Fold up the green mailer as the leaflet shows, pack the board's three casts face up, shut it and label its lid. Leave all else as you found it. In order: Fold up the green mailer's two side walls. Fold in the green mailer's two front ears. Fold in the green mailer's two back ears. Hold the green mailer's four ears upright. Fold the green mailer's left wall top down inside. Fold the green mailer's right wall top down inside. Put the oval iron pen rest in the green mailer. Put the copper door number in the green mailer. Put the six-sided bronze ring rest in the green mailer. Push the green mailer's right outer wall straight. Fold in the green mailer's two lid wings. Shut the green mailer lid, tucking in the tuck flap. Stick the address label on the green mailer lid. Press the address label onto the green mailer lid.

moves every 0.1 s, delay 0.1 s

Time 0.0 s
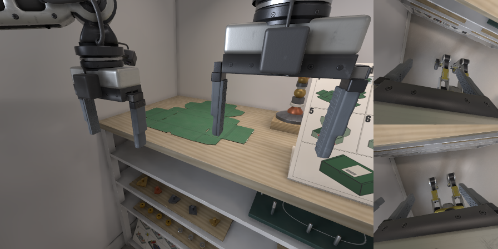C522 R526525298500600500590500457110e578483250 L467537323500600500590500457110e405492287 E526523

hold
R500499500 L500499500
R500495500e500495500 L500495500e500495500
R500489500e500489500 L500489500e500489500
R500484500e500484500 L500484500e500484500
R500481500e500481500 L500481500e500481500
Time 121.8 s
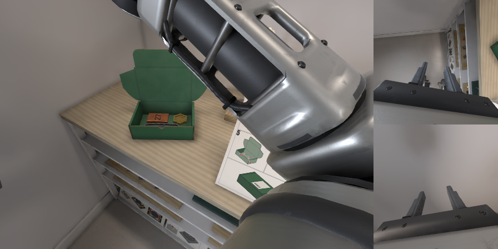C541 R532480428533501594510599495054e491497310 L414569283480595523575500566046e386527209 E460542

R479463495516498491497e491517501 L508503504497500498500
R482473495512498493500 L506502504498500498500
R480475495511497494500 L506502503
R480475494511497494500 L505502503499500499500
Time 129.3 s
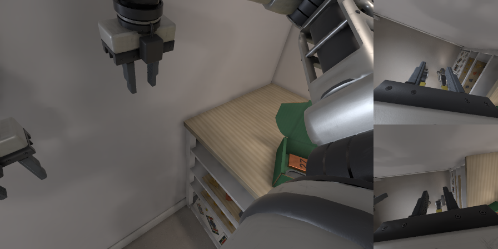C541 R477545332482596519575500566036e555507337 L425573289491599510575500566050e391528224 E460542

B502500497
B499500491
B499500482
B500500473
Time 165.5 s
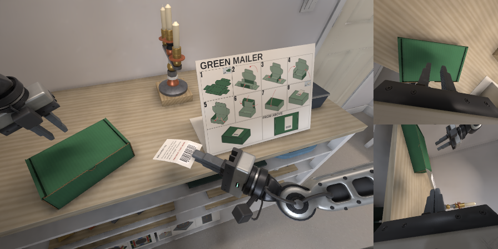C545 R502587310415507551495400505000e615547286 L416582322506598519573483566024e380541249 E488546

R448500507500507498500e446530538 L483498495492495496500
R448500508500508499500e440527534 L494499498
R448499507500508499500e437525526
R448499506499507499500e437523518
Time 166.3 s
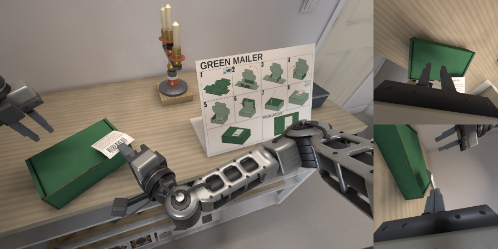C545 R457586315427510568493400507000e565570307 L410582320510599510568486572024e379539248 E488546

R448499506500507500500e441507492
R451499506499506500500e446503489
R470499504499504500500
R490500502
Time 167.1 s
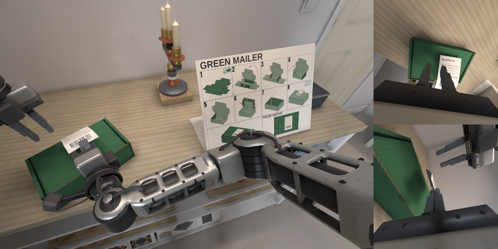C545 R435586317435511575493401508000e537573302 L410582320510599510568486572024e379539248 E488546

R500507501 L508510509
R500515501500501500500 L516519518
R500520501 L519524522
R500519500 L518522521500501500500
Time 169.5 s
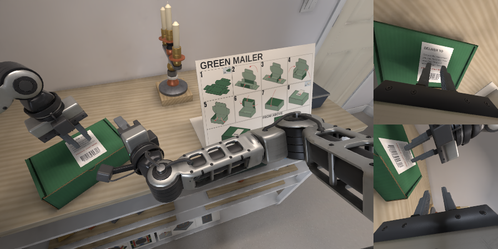C545 R457579330436511576493401508030e559567309 L426598325509599510569486571024e386547257 E488546

L500510499
L499503500
L499495501
L501489499
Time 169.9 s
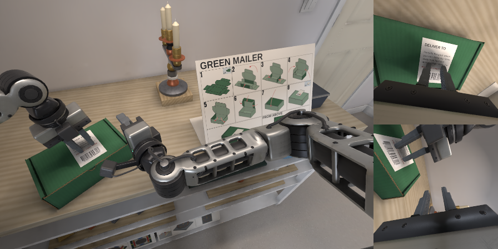C545 R457579330436511576493401508030e561566310 L427600325509599510569486571024e386549257 E488546

L512489489
R500500500 L522497478e497498496
L518507482
L507513493
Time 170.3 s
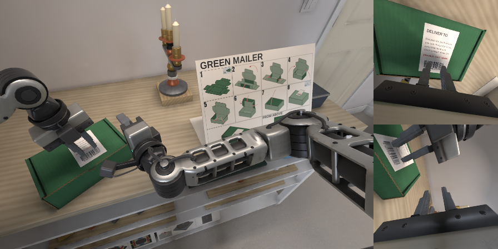C545 R457579330436511576493401508030e561566310 L433598319509599510569486571024e385548256 E488546

L500511499
L499502501
L499487501
L497473501500500500507
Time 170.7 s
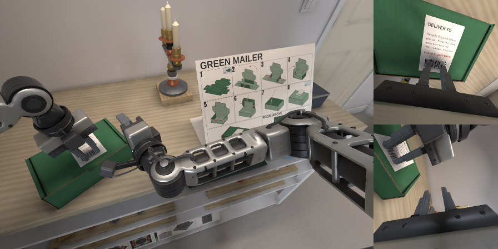C545 R457579330436511576493401508030e561566310 L433600318509599510569486571024e385549255 E488546

L488466499501500501500
L477465498502500502514
L468466498503500503500
L463466498503499503510
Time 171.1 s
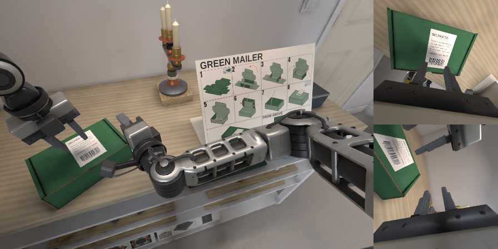C545 R457579330436511576493401508030e561566310 L424584318507599513569486571040e381542251 E488546

L461465498503499504500
L463468498503499504500
L477480498
hold
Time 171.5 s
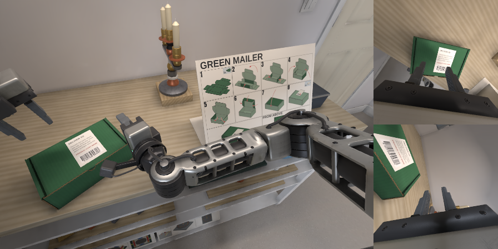C545 R457579330436511576493401508030e561566310 L410571317502599517569486571050e378536245 E488546

hold
hold
hold
hold
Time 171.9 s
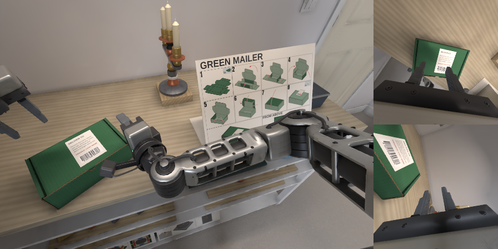C545 R457579330436511576493401508030e561566310 L410571317502599517569486571050e378536245 E488546

hold
hold
hold
hold
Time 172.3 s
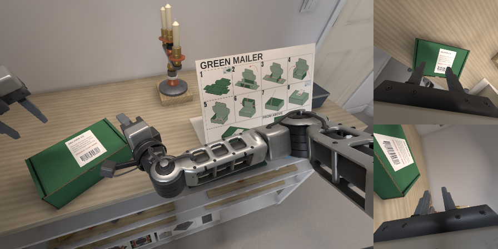C545 R457579330436511576493401508030e561566310 L410571317502599517569486571050e378536245 E488546

hold
hold
hold
hold
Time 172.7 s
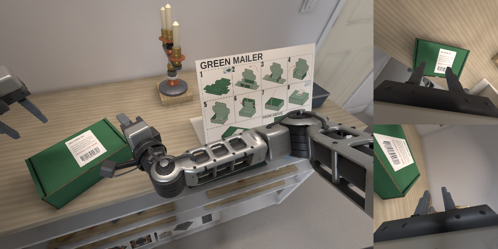C545 R457579330436511576493401508030e561566310 L410571317502599517569486571050e378536245 E488546

done
